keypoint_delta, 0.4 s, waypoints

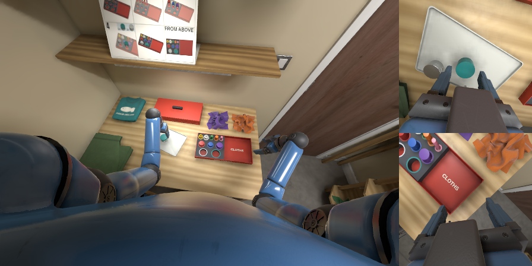R 368 728 335, -31 91 29, 68 0 73, 94. L -251 794 449, 0 100 0, 99 0 -14, 63. Base. Camera 856, 0 86 51, 100 0 0

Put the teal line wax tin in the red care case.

R500500500 L500526500 B500500500
